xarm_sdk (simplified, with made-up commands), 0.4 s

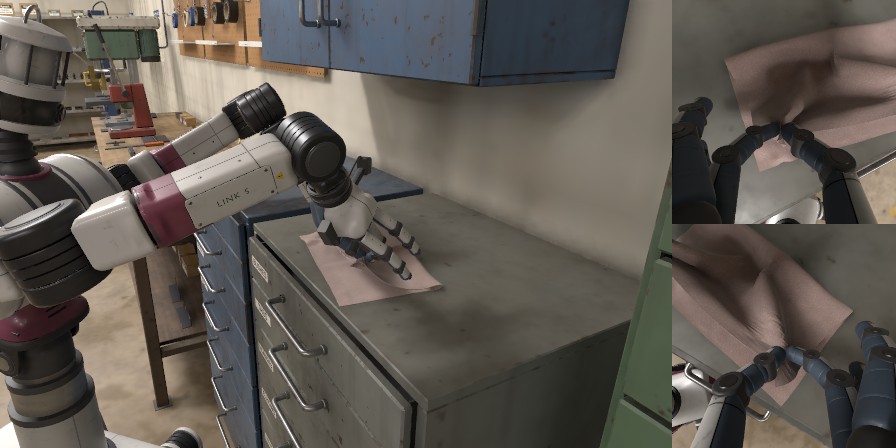R 697 75 1166, 17 53 -83, 98 -20 7, 0, tips 0 -7 146, 23 78 145, 0 10 148, -23 77 145. L 575 244 1166, 49 13 -86, 27 -96 1, 0, tips 0 6 145, 23 -77 145, 0 -11 148, -23 -88 140. Camera 875 -611 1489, -29 89 -36, 95 31 0
right.set_servo_cartesian([696.5, 75.2, 1165.9, 174.9, -33.2, 81.2])
right.set_gripper_position(0)
right.move_thumb(0.0, -6.8, 146.1)
right.move_index(23.0, 77.5, 145.3)
right.move_middle(0.0, 9.5, 147.5)
right.move_ring(-23.0, 77.3, 145.1)
left.set_servo_cartesian([574.9, 244.2, 1165.6, 179.3, -30.2, 16.1])
left.set_gripper_position(0)
left.move_thumb(0.0, 6.0, 145.2)
left.move_index(23.0, -77.3, 145.2)
left.move_middle(0.0, -11.4, 147.6)
left.move_ring(-23.0, -88.4, 140.5)

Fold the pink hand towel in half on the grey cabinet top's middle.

right.set_servo_cartesian([677.3, 58.4, 1146.0, 181.6, -26.2, 79.2])
right.set_gripper_position(2)
right.move_thumb(0.0, 25.2, 124.6)
right.move_index(23.0, 76.9, 145.3)
right.move_middle(0.0, -35.1, 113.4)
right.move_ring(-23.0, 77.4, 145.0)
left.set_servo_cartesian([555.7, 228.5, 1144.2, 177.8, -24.4, 17.1])
left.set_gripper_position(4)
left.move_thumb(0.0, -10.5, 136.1)
left.move_index(23.0, -77.4, 145.1)
left.move_middle(0.0, 14.6, 133.5)
left.move_ring(-23.0, -88.7, 140.4)
